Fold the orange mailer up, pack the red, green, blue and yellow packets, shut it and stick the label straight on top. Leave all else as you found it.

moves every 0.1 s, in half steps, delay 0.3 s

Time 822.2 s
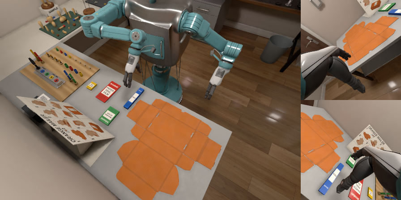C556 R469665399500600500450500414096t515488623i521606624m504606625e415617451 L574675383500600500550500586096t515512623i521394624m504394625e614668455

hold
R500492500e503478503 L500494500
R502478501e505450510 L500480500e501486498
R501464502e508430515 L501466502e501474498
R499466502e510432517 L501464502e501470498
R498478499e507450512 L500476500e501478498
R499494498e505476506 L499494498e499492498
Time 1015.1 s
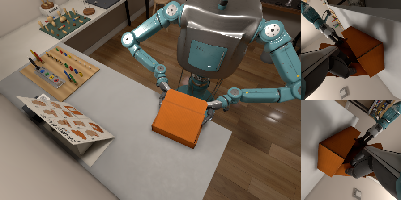C556 R508688364456518412589500455000t514537624i520550625m504551624e462658469 L556688340456518412589500455000t514462624i520449626m504449624e667658366

hold
hold
Rt502511496i500490496m501500500 Lt502489496i500510496m500502499
Rt501504499i500497499m501500500 Lt501496499i500503499m500501500
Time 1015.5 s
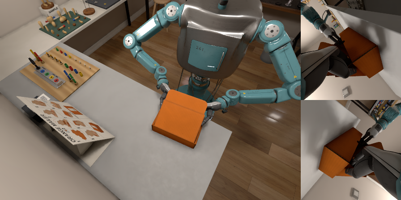C556 R509689364456515412589500455000t514537624i520550625m504551624e463659470 L556689341456515412589500455000t514462624i520449626m504449624e667658367

Rt500499500i500501500m500501500 Lt500501500i500499500m500499500
Ri499501500m499501500 Lt500501500m500498500
Rt500498500i499502500m499502500 Lt500501500i499498500m500498500
Rt500498500i499502500m500503500 Lt500502500i499497500m500497500
Rt500495500i500507500m500507500 Lt500505500i500492500m500493500
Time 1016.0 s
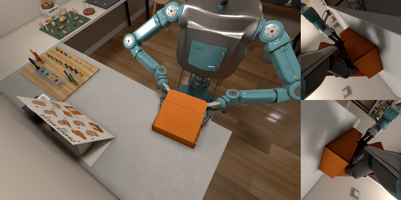C556 R509689364456516412589500455001t514535624i521551626m504552624e463659470 L556690341456516412589500455001t514464624i521448626m504448624e667658367

Rt500490500i500515501m500512501 Lt500511500i500485501m500487501
Rt501489500i501516500m500514501 Lt501512500i501485500m500486501
Rt501493500 Lt501507500i501490499
Rt501498500
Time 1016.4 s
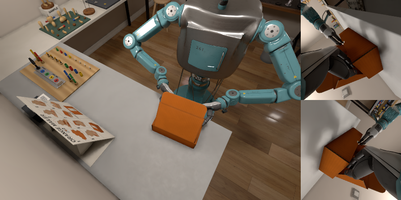C556 R509689364456516412589500455013t514530624i520558626m504559624e463658470 L556690341456516412589500455013t514469624i520440626m504441625e667658367

hold
hold
hold
hold
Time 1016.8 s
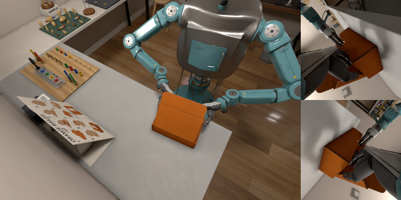C556 R509689364456516412589500455030t515524624i521569626m504569625e463658470 L556690341456516412589500455030t515476624i521430625m504431625e667658367

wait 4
L500498500
R500496500502500499500 L501494498502500499500
R498486499507500496500 L501486498507500496500
R499476504512500493500 L504478501512500493500
R508478523514500494500 L513476518515500492500
R515482540514500494500 L523482536515500492500
R515484550515500492500 L532484541514500494500
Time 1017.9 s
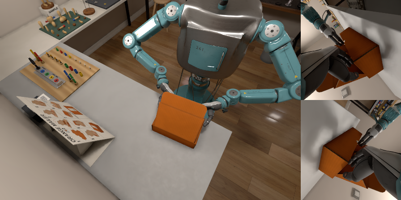C556 R508688364456520412589500455030t515524624i521569626m504569625e461655469 L556688341456520412589500455030t515476624i521430625m504431625e668655365

R504482551517500492500 L540484535517500492500
R482478547524500488500 L548478514522500488500
R464472539529500486500 L554472495527500485500
R464474531525500486500 L547474489527500487500
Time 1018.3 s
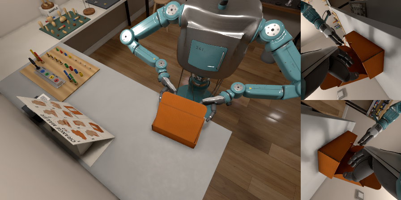C556 R511684373458532415589500455030t515524624i521569626m504569625e458649473 L561684348457532415589500455030t515476624i521430625m504431625e673649364

R473482521519500491500 L534482489519500491500
R485490510510500495500 L517492492510500495500
hold
hold
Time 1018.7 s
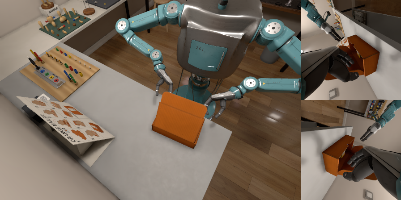C556 R505680381461550423589500455030t515524624i521569626m504569625e453636480 L572680348461550423589500455030t515476624i521430625m504431625e681635365

L500500500
R496500499502500499500t500497500i500502500m500503501 L501500496502500499500t500503500i500497500m500496500
R485486494512500493500t500492500i500508500m500508501 L502496480512500495500t500509500i500491500m500491500
R473468486520498489500t500487500i500513500m500514500 L502492463520500489500t500514500i500486500m500486500
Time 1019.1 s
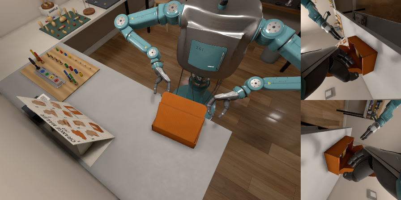C556 R504679382462553424589500455030t515524624i521569626m504569625e453635480 L573679347462553424589500455030t515476624i521430625m504431625e682634365

R468458480523496486500t500483500i500517500m500517500e491436487 L501488452525500486500t500517500i500483500m500483500
R466458480523496484500t500482500i500518500m500518500e491428487 L499488452527500487500i500488500m500488500
R464458481524498482500t500482500i500518500m500518500 L499488452527500487500e474440476
R462458481526500483500t500485500i500517499m500518500 L499488452529500486500t500503500e470434475
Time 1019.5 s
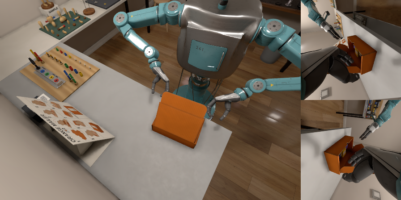C556 R500675380466562429590500456048t515516624i521579626m504579626e452626479 L574678342465562430589500455050t515485624i521420625m504420626e681628363

R462454479528498483500t500486498i500512498m500513499 L497488445529498486500
R463454477528498481500e501484473 L492492441529498486500e457472475
R465450475528496481500e501494467 L488492440529500486500e457498477
R473448465532498482500m500501500 L474500438532500484500
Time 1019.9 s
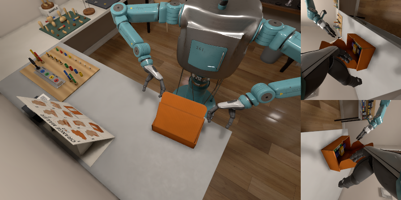C556 R492667377475577441590497457093t515494625i521602625m504602626e451614476 L574676332472578444589500455069t515495624i521411625m504411626e674615357

R478440448536500483500 L456512429534500483500
R485436435539502486500 L446516422534500483500
R504440430539502488500 L448516429531500486500
R523446429536504492500 L456512437524498488500
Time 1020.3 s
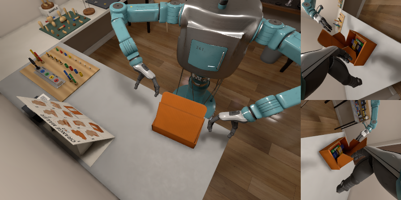C556 R486656371487591460590495458096t515488623i521606624m504606625e452610463 L570676319482591462589499455070t515496624i521411625m504411626e659617350

R554464435527506493500e555464397 L471510458515498492500
R588486440516506496500e552472421 L487504480507498496500
R611500449509506496500e549486431
R618504451507504496500e553494432
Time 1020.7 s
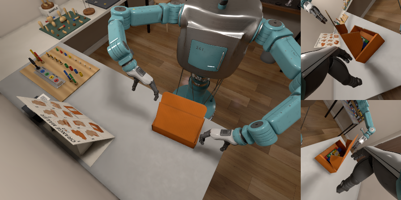C556 R489644357494599486590499455096t515488623i521606624m504606625e462603439 L560680306491598483589500454070t515496624i521411625m504411626e635622346

R618504451508504494500e561494432
R617506449508504494500e571492433
R602504459506504495500e564498444
R578504468503504497500e552500459
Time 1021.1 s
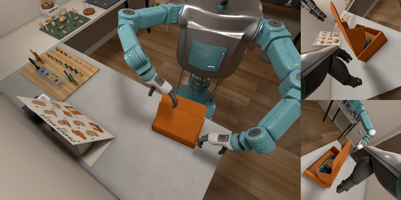C556 R512644346497600495588500453096t515488623i521606624m504606625e474600424 L559680305492599485589500455070t515496624i521411625m504411626e634622346

R543502481502502499500e532504476
R517500492e513504491
hold
hold
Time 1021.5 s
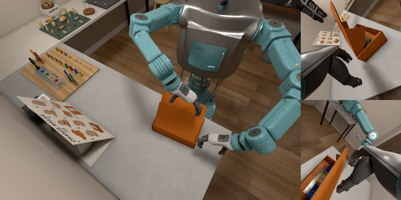C556 R532645338500600500587500450096t515488623i521606624m504606625e486600414 L559680305492599485589500455070t515496624i521411625m504411626e634622346

hold
hold
hold
L501500498
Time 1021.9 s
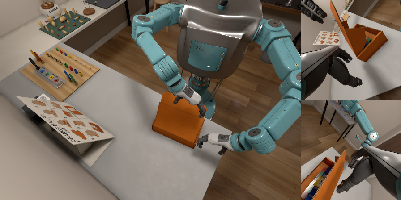C556 R533645338500600500587500450096t515488623i521606624m504606625e486600414 L559680305492599485589500455070t515496624i521411625m504411626e634622346

hold
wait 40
Re497522497
Re493544496
Re496548493
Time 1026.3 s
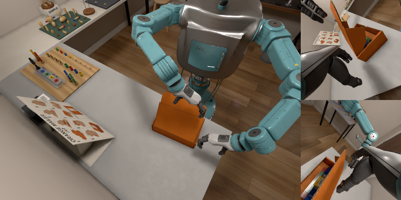C556 R533645338500600500587500450096t515488623i521606624m504606625e486600414 L559680304492599485589500455070t515496624i521411625m504411626e634622346

Re500548492
Re505548491
Re509548490
Re513548491
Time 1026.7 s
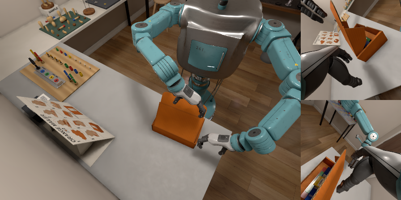C556 R533645338500600500587500450096t515488623i521606624m504606625e486610413 L559680304492599485589500455070t515496624i521411625m504411626e633622346

Re517548490
Re519544491
Re526544489
Re531544488
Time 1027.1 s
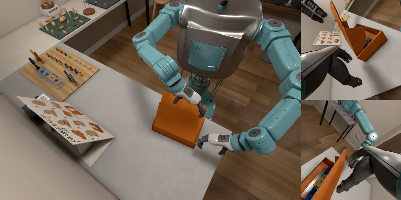C556 R533645338500600500587500450096t515488623i521606624m504606625e488620410 L559680304492599485589500455070t515496624i521411625m504411626e633622346

Re534540489
Re536534490
hold
R500500500500500500500
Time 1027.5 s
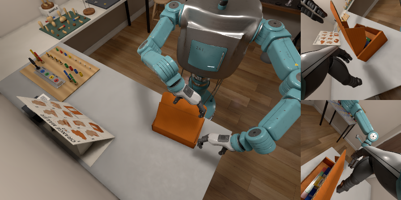C556 R533645338500600500587500450096t515488623i521606624m504606625e494629408 L559680304492599485589500455070t515496624i521411625m504411626e634622346

hold
hold
hold
hold
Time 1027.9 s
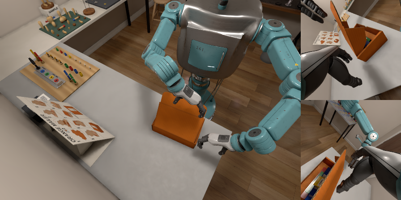C556 R533645338500600500587500450096t515488623i521606624m504606625e497631407 L559680304492599485589500455070t515496624i521411625m504411626e633622346

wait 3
R499518496501500502500
R496540491502498507500e502504501 L499500502
R499562489505500512500e504510499 L493502504
R503572497508504515500 L482502511
R514568523510512517500 L456506529e481494501
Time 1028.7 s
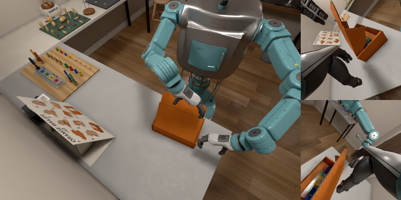C556 R532649337498600501587502451096t515488623i521606624m504606625e497632407 L559680304492599485589500455070t515496624i521411625m504411626e633622346

R524558547506520521500 L430506546e466490501
R527550558503528520500e475550528 L414508558
R527548558501532517500i501500500e469534528 L409510563
R522544552499534512500e474528526 L409510561
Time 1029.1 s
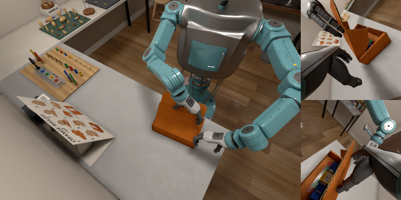C556 R534663341485599507581516444096t515488623i521606624m504606625e497639409 L551681310492599485589500455070t515496624i521411625m504411626e629621346

R516544546497536510500 L412510558
R511542541496538507500i501498501 L433512545
R508544536493536502500i501497501 L457516533
R506546531491534495500i500496501 L481516515
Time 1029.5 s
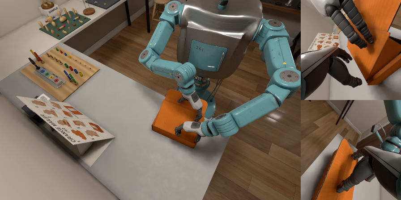C556 R539672352478597510563522425096t515488623i521608623m504606625e491647415 L531683323492599485589500455070t515496624i521411625m504411626e617621348

R500546527489530488500i500495501 L494518507
R498544522488526484500i500496501 L501518502
R499540518489522482500e493556554 L502518501
R498530514490516483500i500495502e497546547 L496514491
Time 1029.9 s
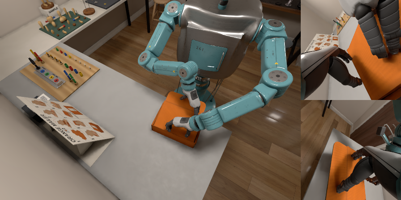C556 R540681359483598508542515411096t515488623i522607623m504606625e489657423 L525687327492599485589500455070t515496624i521411625m504411626e613623349

R495520509490512485500 L492512483
R492514506486512483500i500501500 L491512487
R491514508483514478500 L496516491
R492516506481510474500i500504499 L500516494
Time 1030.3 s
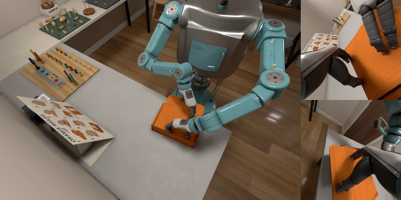C556 R540688362497600501531502405096t515488623i522602625m504607625e487666433 L525690326492599485589500455070t515496624i521411625m504411626e611626350

R491516504479504471500
R489514501480496469500t501500500 L499514496i499501501
R490516499482490468500
R490520497482486470500t502501500 Li498501501
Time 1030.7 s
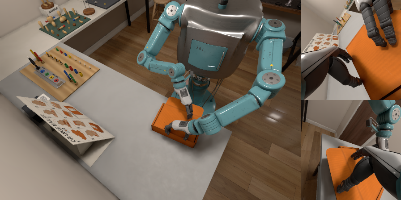C556 R539690363514598487523484404096t514487623i522606624m504607625e484673446 L524690325490599486589502455070t515496624i522410625m504411626e609627351

R493520496479484473500
R492518493481486478500
R492514491486490485500
R496510493490494491500t498503500
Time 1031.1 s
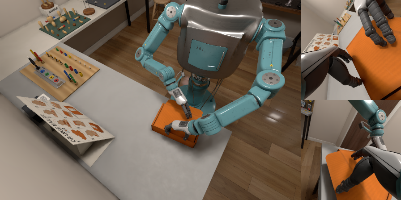C556 R539692363536590477527466410096t517486622i522606624m504607625e480674457 L524690325490599486589502455070t515496624i521411626m504411626e609627351

Rt497504500 Li499500500
Rt496505501
Rt496506502
Rt496507502 Li500501500
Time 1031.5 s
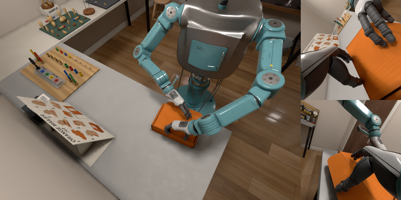C556 R538694362544586474528459413096t518487622i522606624m504607625e478673459 L524690325490598486589502455070t515496624i520410626m504411626e609627351

Rt495507501
hold
Rt495505501
L502514499
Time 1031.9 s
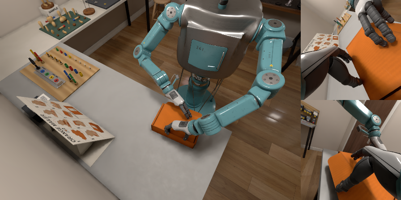C556 R538694362544586474528459413096t517489623i522606624m504607625e478673459 L524690325490598486589502455070t515496624i520410625m504411626e609627351

Rt495504500 Li501502500
Rt494504500 Lt501500501
hold
Lt502500500
Lt502500500i502503500
Rt494504501 Lt501501500i501503501
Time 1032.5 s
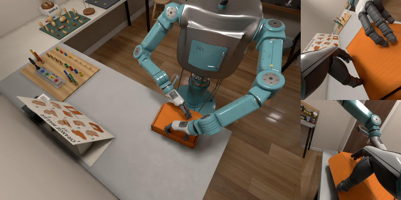C556 R538694362544586474528459413096t516490623i522606624m504607625e478673459 L524690325490598485589502455070t514496625i520410625m504411626e609627351

Lt501496500i501505501m500502500
Lt501495500
hold
Rt494504500 Lt501498500i500504500
Li500503500m500499500
Lt501500500
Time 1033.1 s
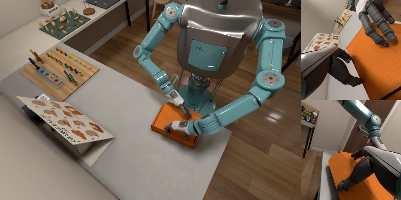C556 R538694362544586473528459413096t516491623i522606624m504607625e478673459 L524690325490598485589502455066t515492625i521410625m504413626e609627351

Lt501501500i501502501
hold
Lt501502500
Li501501500
hold
Lm500499500
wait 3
Rt495504501 Lt501502500
hold
hold
Rt496503500 Lt501501500
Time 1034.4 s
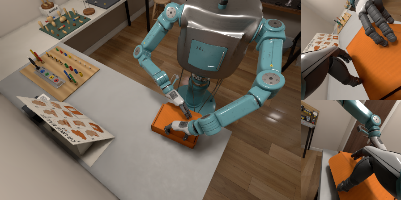C556 R538694362544586473528459413096t515491623i522606624m504607625e478673459 L524690325490598485589502455069t514494625i520410625m504411625e609627351

hold
hold
hold
hold
hold
hold
Rt496503500
hold
hold
hold
Rt497503500
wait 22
Rt496503501
hold
hold
hold
hold
R494504500495502494500
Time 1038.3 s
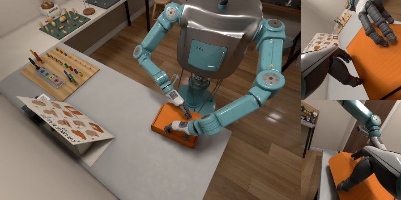C556 R538694362544586473528459413096t516491623i522606624m504607625e478673459 L524690324490598485589502455069t514495624i520410625m504411625e609627351

R491506504494502486500
R490510512493504475500
R489512516492506469500t497501500
R490506520496510472500
R494498521498510477500
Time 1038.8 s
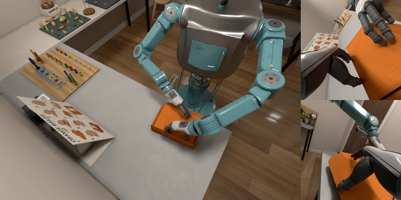C556 R538694363550581471523455414096t515493624i522606624m504607625e477674464 L524690324490598485589502455069t514495624i520410625m504411625e609627351

R497484510498502485500t499499499
R496472493494492492500
R494466477490484497500
R490462470488478499500
